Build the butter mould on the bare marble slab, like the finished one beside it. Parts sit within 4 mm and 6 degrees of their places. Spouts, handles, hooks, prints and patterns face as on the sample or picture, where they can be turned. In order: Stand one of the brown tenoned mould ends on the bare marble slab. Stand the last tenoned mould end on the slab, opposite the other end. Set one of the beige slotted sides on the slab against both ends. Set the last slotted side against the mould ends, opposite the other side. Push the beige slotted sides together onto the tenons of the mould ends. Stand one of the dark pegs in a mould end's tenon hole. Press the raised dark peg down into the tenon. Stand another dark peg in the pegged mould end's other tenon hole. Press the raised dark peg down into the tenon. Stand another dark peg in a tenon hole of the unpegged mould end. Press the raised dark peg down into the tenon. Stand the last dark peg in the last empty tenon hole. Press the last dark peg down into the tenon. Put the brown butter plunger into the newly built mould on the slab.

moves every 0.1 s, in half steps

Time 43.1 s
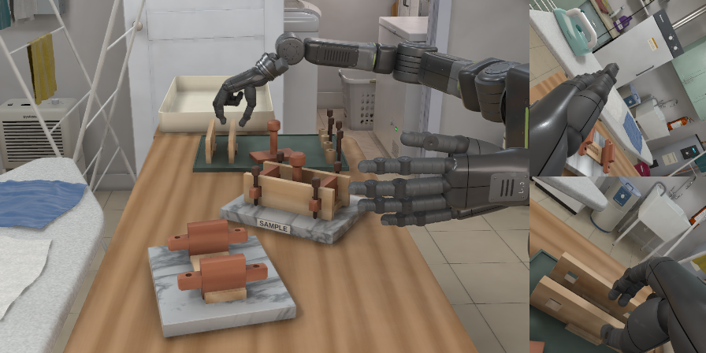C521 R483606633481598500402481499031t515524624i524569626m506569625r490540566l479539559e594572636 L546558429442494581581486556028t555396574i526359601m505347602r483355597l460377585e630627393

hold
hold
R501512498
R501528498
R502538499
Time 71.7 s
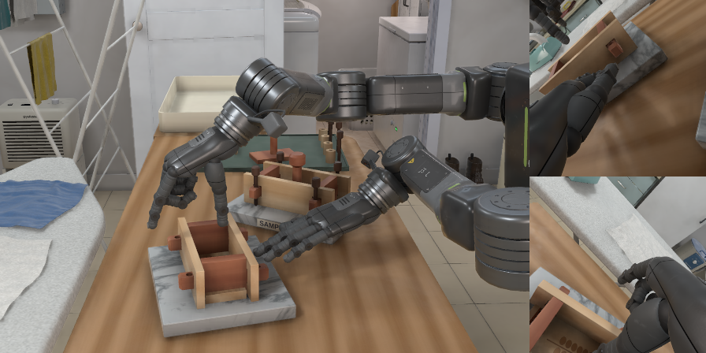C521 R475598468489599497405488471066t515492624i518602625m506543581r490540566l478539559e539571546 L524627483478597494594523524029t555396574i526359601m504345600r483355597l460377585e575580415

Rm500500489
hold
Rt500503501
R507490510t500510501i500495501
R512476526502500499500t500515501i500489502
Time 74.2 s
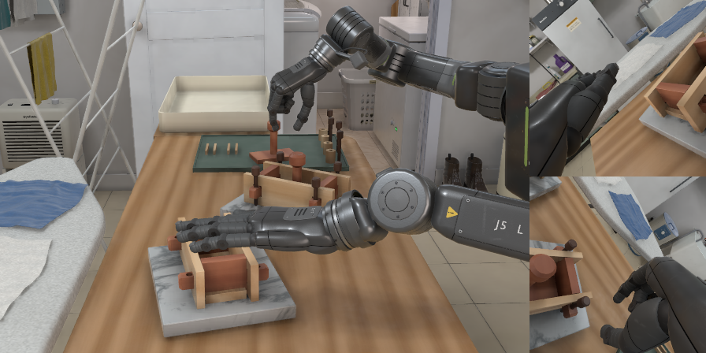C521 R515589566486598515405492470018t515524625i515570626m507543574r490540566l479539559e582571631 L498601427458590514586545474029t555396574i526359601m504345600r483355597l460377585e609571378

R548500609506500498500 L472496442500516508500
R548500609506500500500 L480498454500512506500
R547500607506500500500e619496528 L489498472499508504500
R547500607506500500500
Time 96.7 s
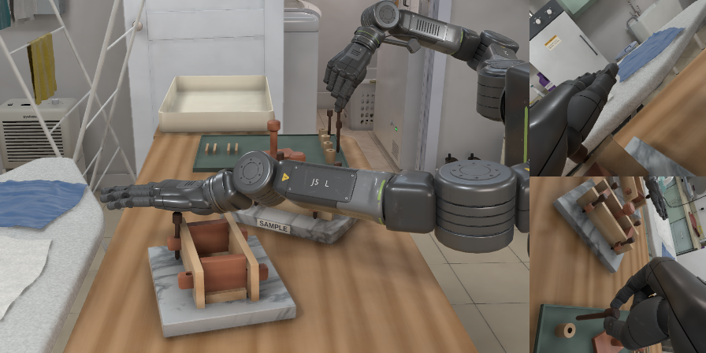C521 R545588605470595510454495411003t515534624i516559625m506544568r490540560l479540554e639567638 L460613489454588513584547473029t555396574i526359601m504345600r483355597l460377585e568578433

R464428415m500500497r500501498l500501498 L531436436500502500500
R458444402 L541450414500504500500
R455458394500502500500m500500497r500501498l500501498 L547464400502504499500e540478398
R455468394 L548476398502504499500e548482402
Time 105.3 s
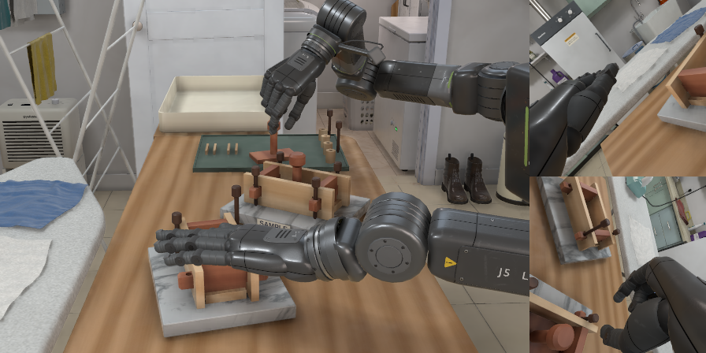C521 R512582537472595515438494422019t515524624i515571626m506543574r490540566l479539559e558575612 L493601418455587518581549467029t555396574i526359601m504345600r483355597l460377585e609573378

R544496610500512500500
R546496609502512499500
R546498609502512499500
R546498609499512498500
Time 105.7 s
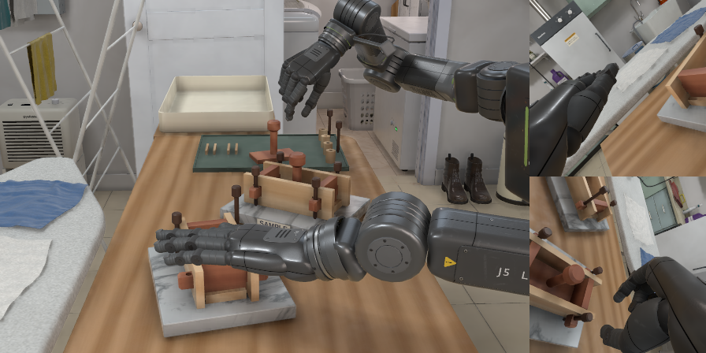C521 R521581558473595518432494427019t515524624i515571626m506543574r490540566l479539559e577573628 L493601418455587518581549467029t555396574i526359601m504345600r483355597l460377585e609573378

R546498609499510498500
R546500609500510500500
R546502609502512499500e643468538
R545502607499512498500e639474523
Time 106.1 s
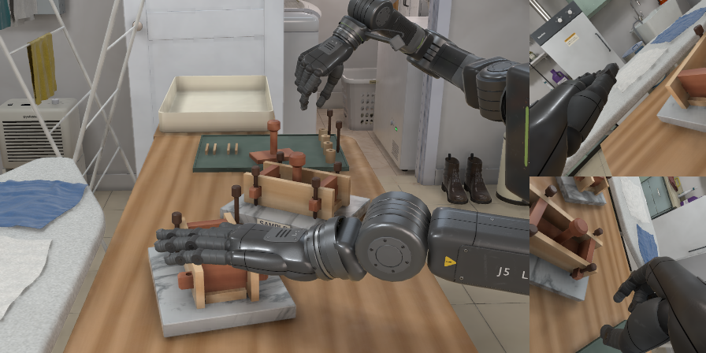C521 R529582580475595520427495432019t515524624i515571626m506543574r490540566l479539559e605567639 L494601418455587518581549467029t555396574i526359601m504345600r483355597l460377585e609573378

R545504607499512498500e635480511
R543506608500512500500e625484500
R543508608500512500500e615492492
R543512608500512500500e605500487
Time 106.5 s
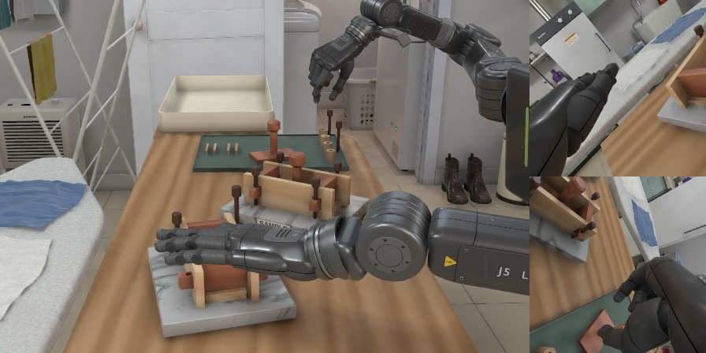C521 R538584601477595521422494438019t515524624i515571626m506543574r490540566l479539559e630564639 L494601418455587518581549467029t555396574i526359601m504345600r483355597l460377585e609573378

R545516606500510500500e593506482
R544522604502510499500e582512481
R540528598502510499500
R534536584500510500500
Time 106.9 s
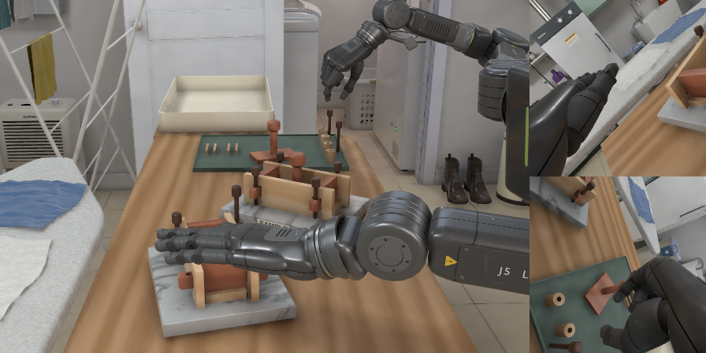C521 R546589622478595523418494444019t515524624i515571626m506543574r490540566l479539559e646566636 L494601418455587518581549467029t555396574i526359601m504345600r483355597l460377585e609573378

R526544565499508498500
R517544541
R510542520502502499500
R504530507
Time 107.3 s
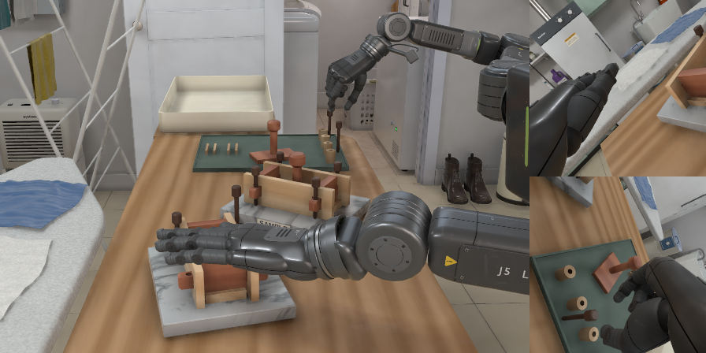C521 R549598629479595523416495446019t515524624i515571626m506543574r490540566l479539559e653568634 L494601418455587518581549467029t555396574i526359601m504345600r483355597l460377585e609573378

hold
hold
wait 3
R499498496
hold
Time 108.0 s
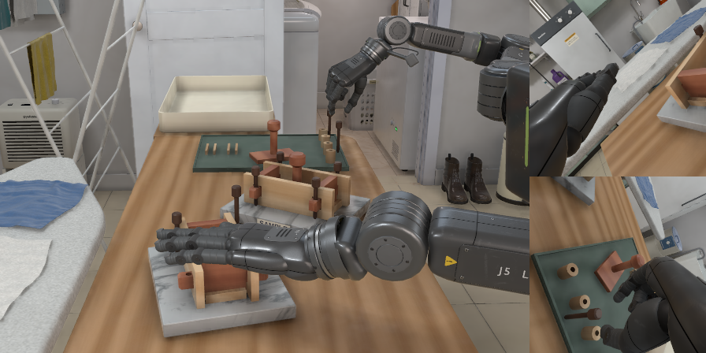C521 R549599629479595524416495446019t515524624i515571626m506543574r490540566l479539559e653568633 L494601418455587518581549467029t555396574i526359601m504345600r483355597l460377585e609573378

R501498496
hold
R501498498
hold
R499500498 L500498500
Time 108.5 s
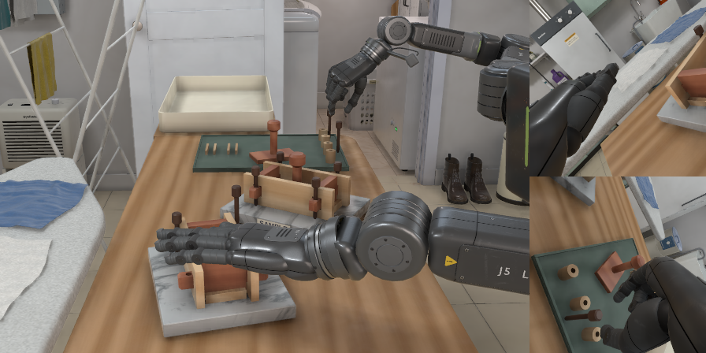C521 R549599629479595524416495446019t515524624i515571626m506543574r490540566l479539559e654568633 L494601418455587518581549467029t555396574i526359601m504345600r483355597l460377585e609573378

R498510499 L498498520
R498522501 L494496544500502500500
R498528501 L492496569
R500528500 L488494585500502500500
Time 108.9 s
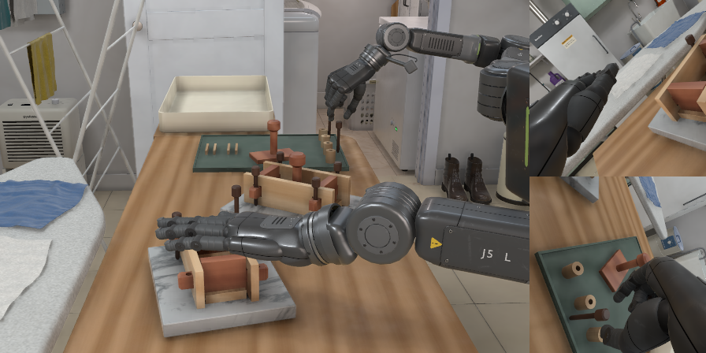C521 R549603629479595523416495446019t515524624i515571626m506543574r490540566l479539559e654569633 L492601427455587518581549467029t555396574i526359601m504345600r483355597l460377585e606572380

R500524500 L487496602500504500500
R502518499 L486498613e448492537
R499508498 L487498617500504500500e446496542
R501502498 L487498617e445504546
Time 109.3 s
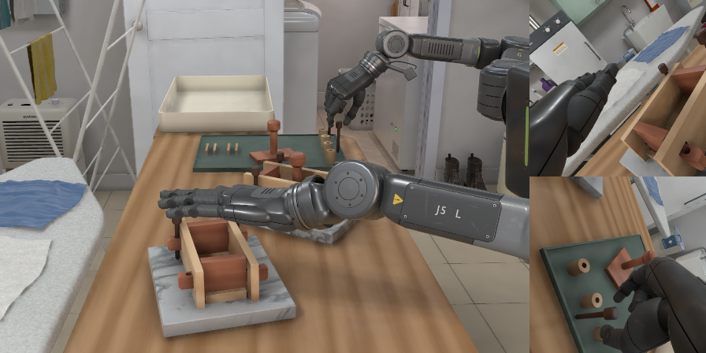C521 R549607629479595524416495446019t515524624i515571626m506543574r490540566l479539559e654569633 L490600450456588519580548464029t555396574i526359601m504345600r483355597l460377585e597571387

L486500617500504500500e444510550
L486500617501504502500e442512557
L486502617501504502500
L487504615502504499500
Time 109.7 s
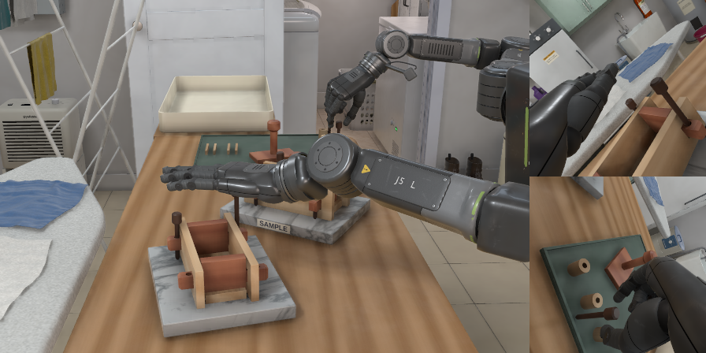C521 R549607629479595524416495446019t515524624i515571626m506543574r490540566l479539559e654569633 L487601473456587520579549462029t555396574i526359601m504345600r483355597l460377585e585573398

L486510613
L486510607500504500500
L491520593e462516568
L492524576501502502500e471518557
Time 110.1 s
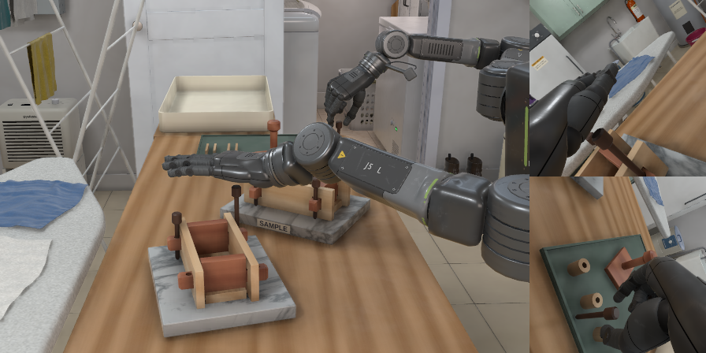C521 R549607629479595524416495446019t515524624i515571626m506543574r490540566l479539559e654569633 L484604493457588521578548461029t555396574i526359601m504345600r483355597l460377585e576576412

L496532547
L499538523
L499532504
L499526498
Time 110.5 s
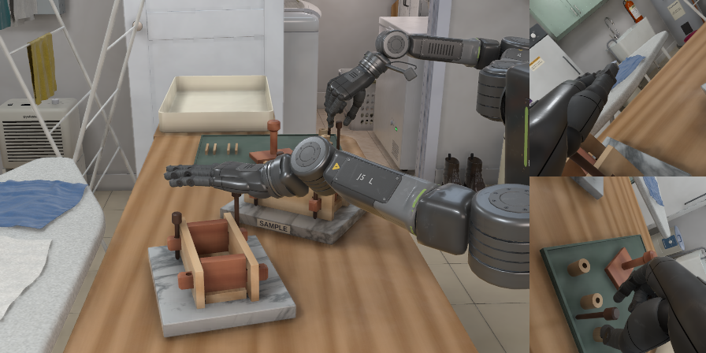C521 R549607629479595524416495446019t515524624i515571626m506543574r490540566l479539559e654569633 L483611498457587522578549461029t555396574i526359601m504345600r483355597l460377585e574581417

L499516496
L499512498
L499516496
L499526496
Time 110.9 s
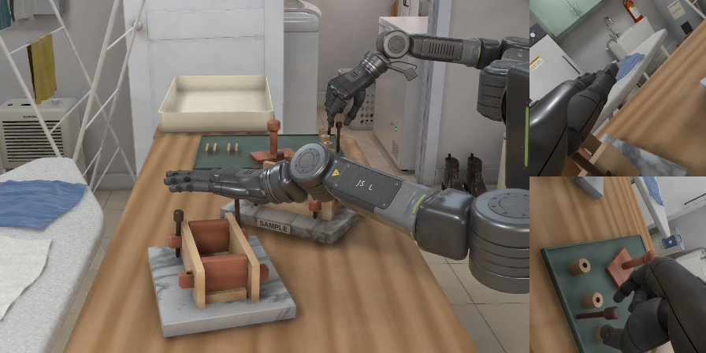C521 R549607629479595524416495446019t515524624i515571626m506543574r490540566l479539559e654569633 L483613498456587521578549461029t555396574i526359601m504345600r483355597l460377585e574583417

L499532496
L499538496
L497542497
L497542497
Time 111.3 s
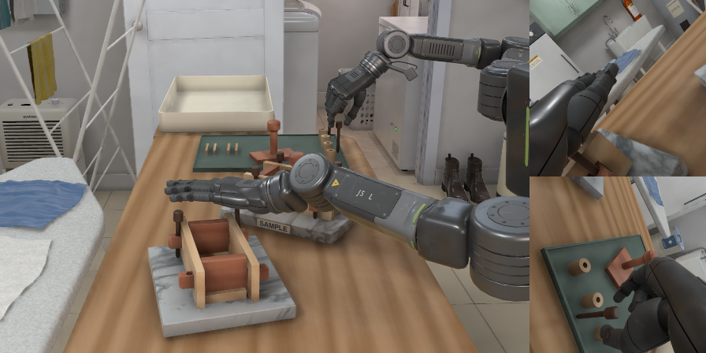C521 R549607629479595524416495446019t515524624i515571626m506543574r490540566l479539559e654569633 L483617498456588521578548460029t555396574i526359601m504345600r483355597l460377585e574585418

L497542497
L497540497
L499532496
hold
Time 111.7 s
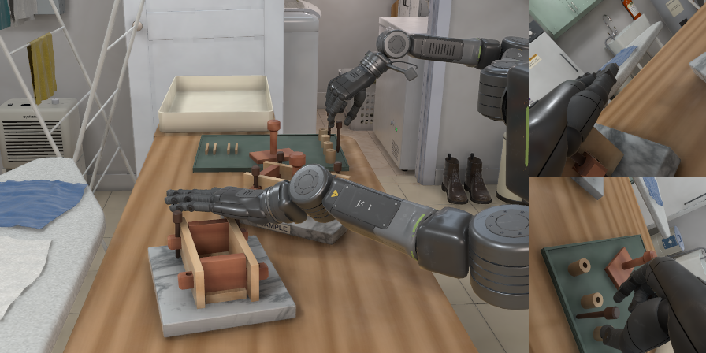C521 R549606629479595524416495446019t515524624i515571626m506543574r490540566l479539559e654569633 L483621498456588521578548460029t555396574i526359601m504345600r483355597l460377585e574588418

hold
hold
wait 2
R495498497
hold
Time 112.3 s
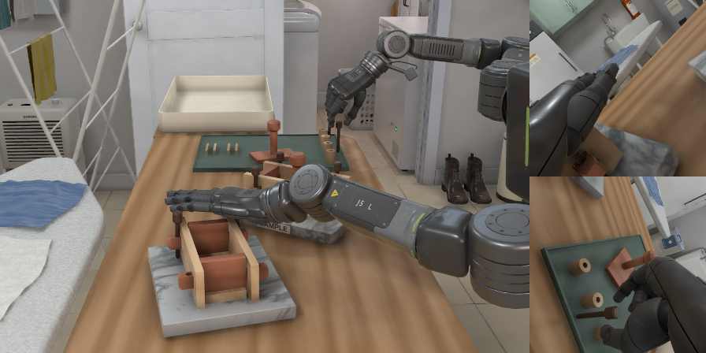C521 R549607629479595523416495446019t515524624i515571626m506543574r490540566l479539559e654569633 L483621498457588521578548460029t555396574i526359601m504345600r483355597l460377585e574588418

hold
hold
Rt500502500i500497500
Rt500505500i500494500
hold
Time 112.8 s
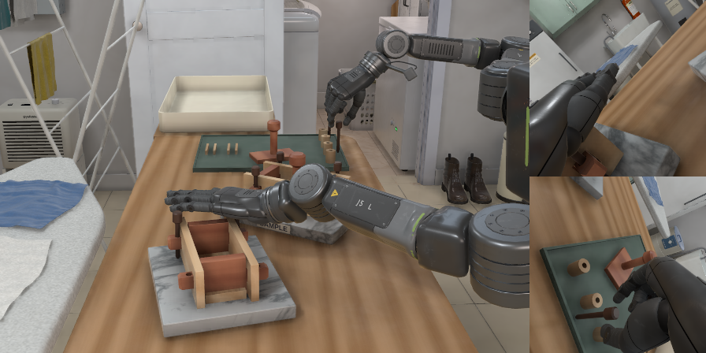C521 R549606629479595524416495446016t515525624i515568626m506543574r490540566l479539559e654569633 L483621498457588521578548460029t555396574i526359601m504345600r483355597l460377585e574588418

Rt500504500i500494500
Rt500504500i500494500
Rt500504500i501494500
Rt500504500i501494500
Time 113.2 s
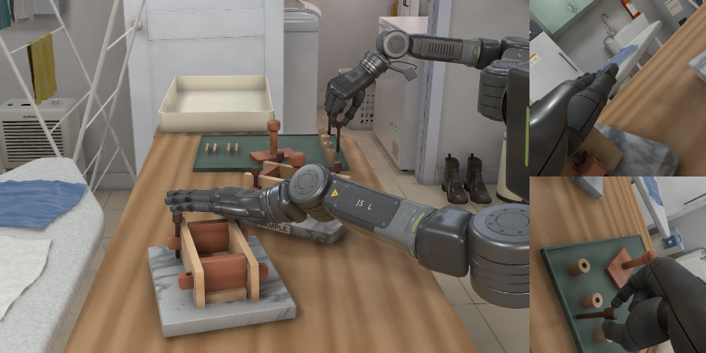C521 R549606629479595524416495446007t515531624i515561626m506543574r490540566l479539559e654569633 L483621498457588521578548460029t555396574i526359601m504345600r483355597l460377585e574588418

Rt500504500i501494500
Rt500502499i500497499
Rt501507498i501493497m500500499r500500499l500500499
Rt501512496i502489495m500500497r500500497l500500497
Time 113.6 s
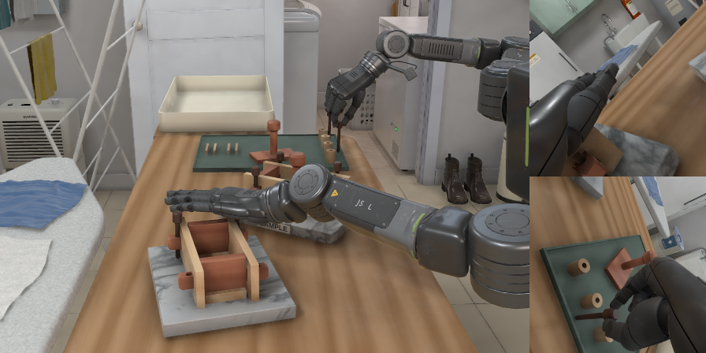C521 R549606629479595524416495446005t515531624i516558626m506544574r490540566l479539559e654569633 L483621498457588521578548460029t555396574i526359601m504345600r483355597l460377585e574588418

Rt501513496i502488495
R497496497t501513496i502488496m500500497r500500497
R497474497m500500497r500500497l501501498 L498514499502500501500
R497446497m500500497l501501498 L498508501
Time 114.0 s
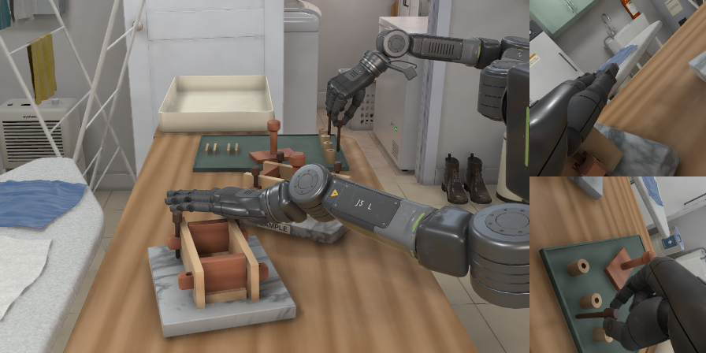C521 R549605629479595524416495446003t516533624i516558625m507544570r490540562l479540556e654569633 L483621498457588520578548460029t555396574i526359601m504345600r483355597l460377585e574588418

R495424491m500500497r500500497l501501498e483492507 L500502500501500502500
R492416481499498498500m500500497r500500497l500500498e472488511 L500494500
R486418454499494498500e462486514 L500476500e498480499
R480424429500490500500m500500497r500501498l500500498 L501454498e496466495
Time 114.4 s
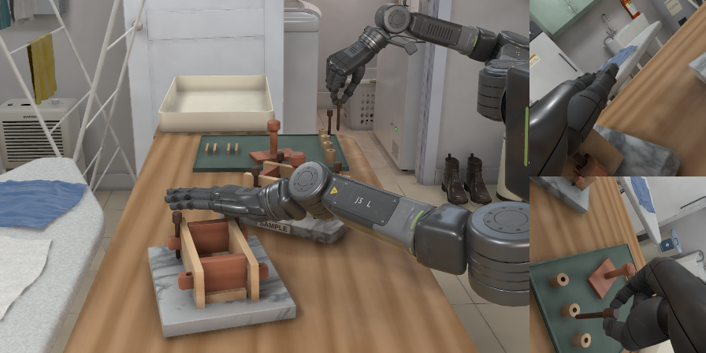C521 R547590625479595523417495445003t516533624i516558625m507544567r490540559l479540553e649567635 L483620498457588520578548460029t555396574i526359601m504345600r483355597l460377585e574586418

R476438407500488500500 L503434482e501456483
R475452397500488500500 L507428462500498500500
R473464391500486500500m500501498r499501499l500501499 L509434433
R471470390500486500500 L512446409502498499500
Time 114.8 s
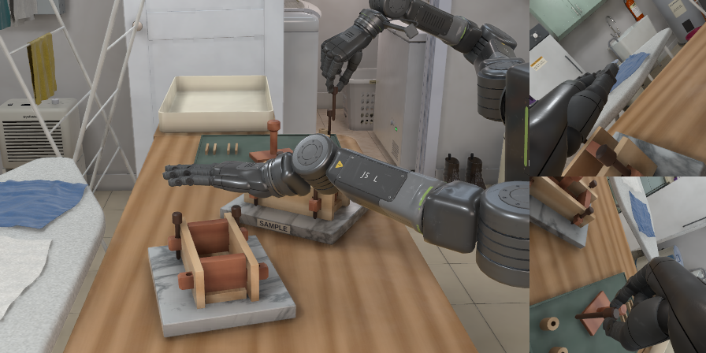C521 R542580607477595521422495438004t516533624i516558625m507544564r490541557l479541552e637563638 L484607492456588520578548460029t555396574i526359601m504345600r483355597l460377585e576578412

R469478386500486500500 L515464391502496499500
R469482386500486500500r500501499 L516476388e547474429
R472486387498484501500 L516486387500496500500e551476432
R472486387498484501500 L516490387
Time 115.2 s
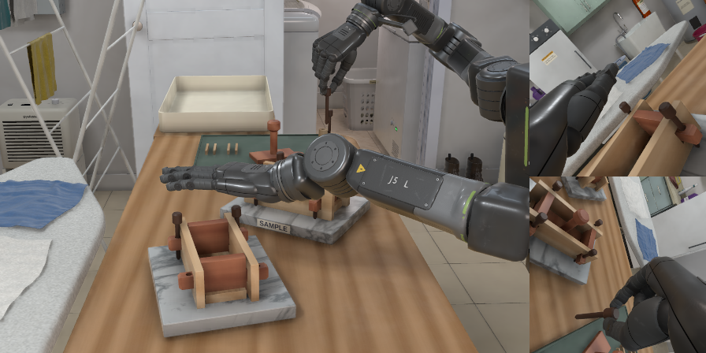C521 R536576584476595519428495431004t516533624i516558625m507545563r490542556l478541551e615564640 L487601470456587519579549463029t555396574i526359601m504345600r483355597l460377585e585573398

R470490388500486500500 L516496388
R469490386500486500500 L516496387502496499500
R469494386501486502500e346536440 L517498384
R471494385499486502500e366524432 L517500384500496500500
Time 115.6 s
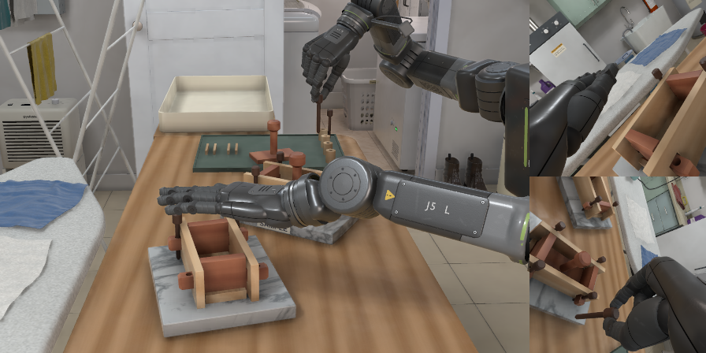C521 R529575562474595516435495424004t516533624i516558625m507545563r490542556l478541551e584572632 L489601448455587519580548465029t555396574i526359601m504345600r483355597l460377585e596571387

R473494385501486502500 L516496388500496500500
R473496385500484500500 L516496395
R472498387500484500500 L516500407
R470500388500484500500 L513500421500498500500
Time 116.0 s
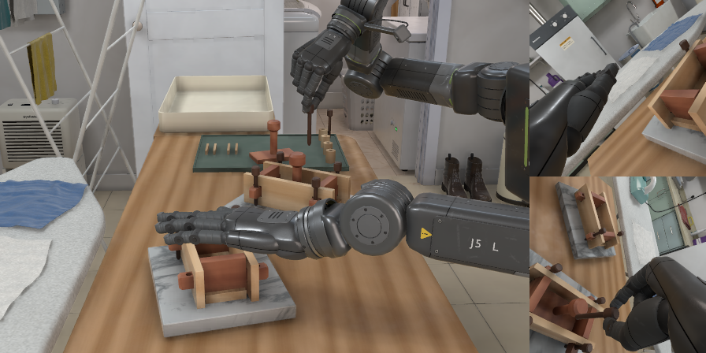C521 R523574540472595514443495418004t516533624i516558625m507545563r490542556l478541551e562574616 L492601428455587518581549466029t555396574i526359601m504345600r483355597l460377585e605571380

R472498387498486501500 L510498438e523504487
R472500387499486502500 L509498453500498500500
R472500387499486502500 L504498474
R473502389501484502500 L503498491
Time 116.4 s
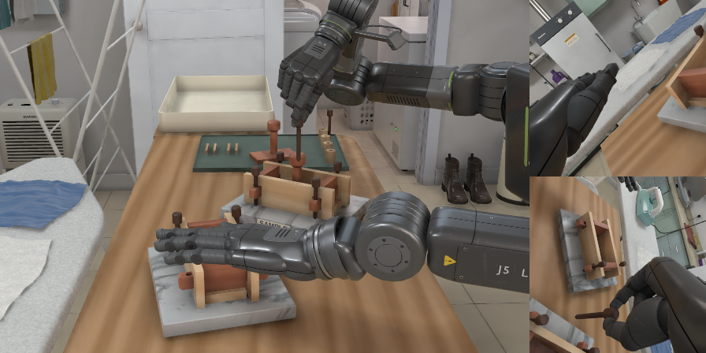C521 R517575518471595511451495413004t516533624i516558625m507545563r490542556l478541551e548574597 L493601418455587518581549467029t555396574i526359601m504345600r483355597l460377585e609572378

R471502390500484500500
R471504392498486501500
R471506390498486501500
R471508390499486502500
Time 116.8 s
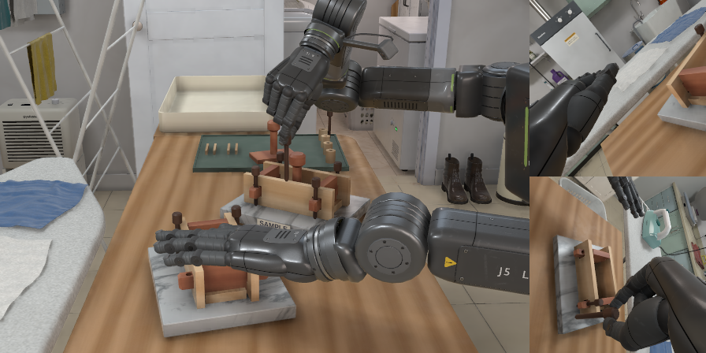C521 R511576496471595508460496408004t516533624i516558625m507545563r490542556l478541551e541573579 L493601417455587518581549467029t555396574i526359601m504345600r483355597l460377585e609572378

R471508390499486502500e483490411
R471510392498486501500
R473514397498486501500
R475520403498486501500
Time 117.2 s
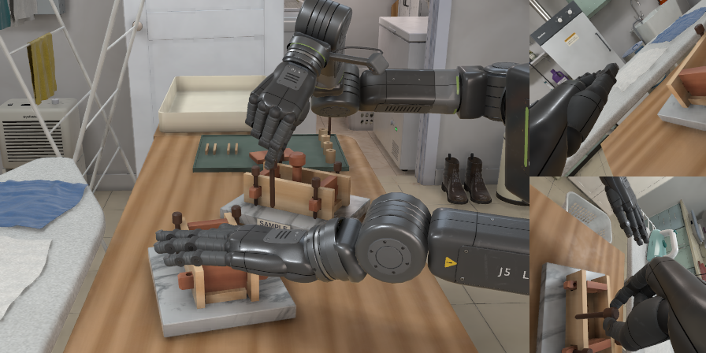C521 R505578474470595505469496405004t516533624i516558625m507545563r490542556l478541551e538571561 L493601417455587518581549467029t555396574i526359601m504345600r483355597l460377585e609572378

R476524415499488502500
R480526433499490502500
R487530456
R493532477498496501500
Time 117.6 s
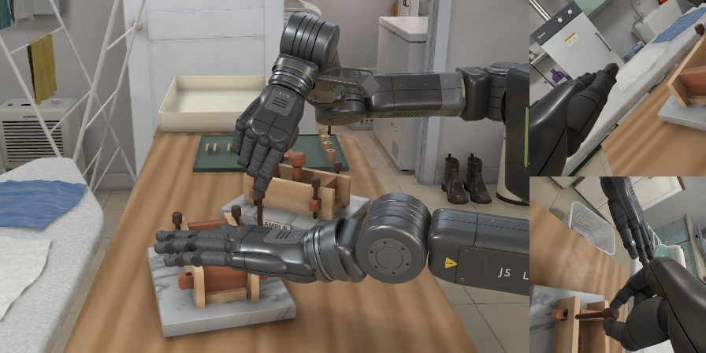C521 R501583459469595503476495403004t516533624i516558625m507545563r490542556l478541551e539572548 L493601417455587518581549467029t555396574i526359601m504345600r483355597l460377585e609572378

R498524492
hold
hold
hold
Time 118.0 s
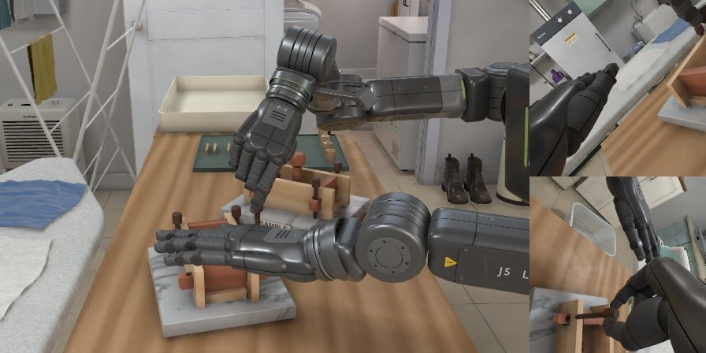C521 R501587457469595503477495403004t516533624i516558625m507545563r490542556l478541551e539574548 L493601417455587518581549467029t555396574i526359601m504345600r483355597l460377585e609572378

hold
hold
R504498507
R505498509
hold
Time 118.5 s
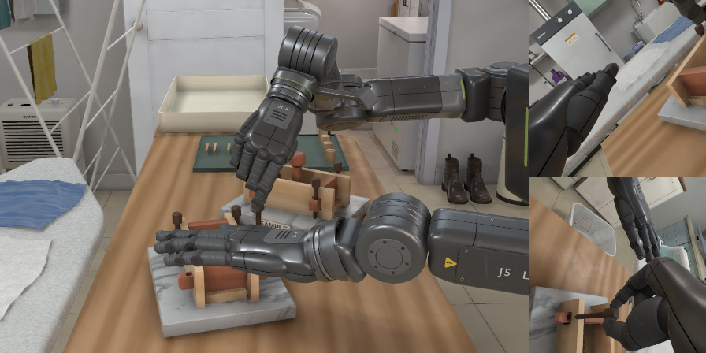C521 R501587458469595503477495403004t516533624i516558625m507545563r490542556l478541551e539575549 L493601417455587518581549467029t555396574i526359601m504345600r483355597l460377585e609572378

hold
hold
R502500501
R502504501
R502508499501500502500
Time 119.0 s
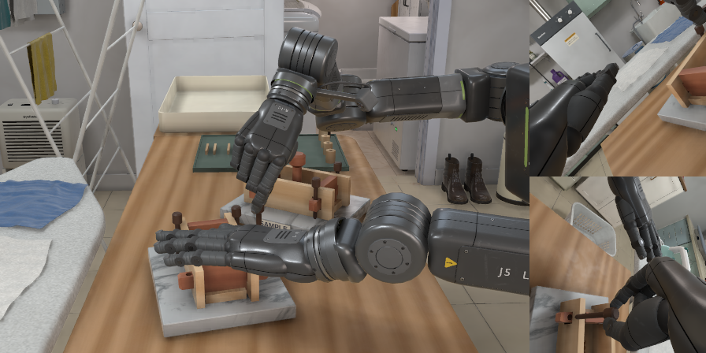C521 R501588458469595503477495403004t516533624i516558625m507545563r490542556l478541551e539575549 L493601417455587518581549467029t555396574i526359601m504345600r483355597l460377585e609572378

R502510499
R502510499
R501508502
R499508502
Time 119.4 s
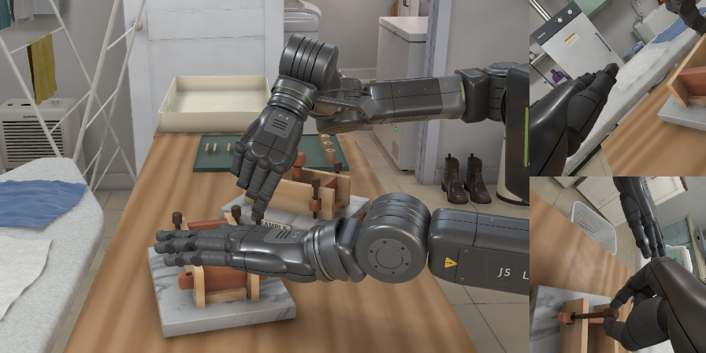C521 R501590458468595503477495403004t516533624i516558625m507545563r490542556l478541551e539576549 L493601417455587518581549467029t555396574i526359601m504345600r483355597l460377585e609572378

R499510502
R501510502
R501508502
R501508502
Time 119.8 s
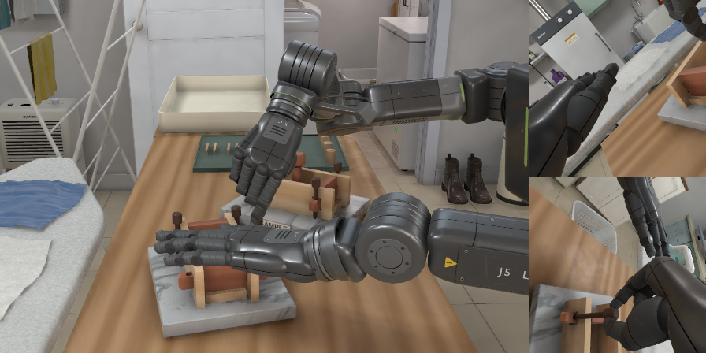C521 R501592458468595503477495403004t516533624i516558625m507545563r490542556l478541551e539578549 L493601417455587518581549467029t555396574i526359601m504345600r483355597l460377585e609572378

R501508502
R501508504
R503506503
R503504503
